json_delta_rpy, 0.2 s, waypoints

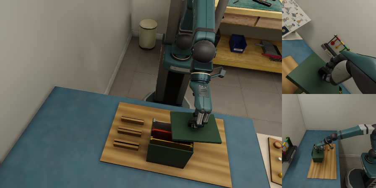R 683 29 238, 26 -4 -97, 96 8 26, 9, tips 15 34 124, 24 57 125, 6 58 125. Base. Camera 1033 -119 757, -64 -9 -76, -17 99 3

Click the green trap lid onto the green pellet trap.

{"arm": {"position": {"x": 18.6, "y": -47.8, "z": -7.0}, "rotation": {"roll": -0.3, "pitch": -0.7, "yaw": -4.0}, "grip": 0.00, "thumb": {"thumb_x": 2.3, "thumb_y": 19.3, "thumb_z": -6.6}, "index": {"index_x": -1.9, "index_y": -8.8, "index_z": -3.2}, "middle": {"middle_x": -0.6, "middle_y": -8.0, "middle_z": -3.5}}, "base": {"forward": 0.2, "left": 0.0, "turn_left": 0.0}}
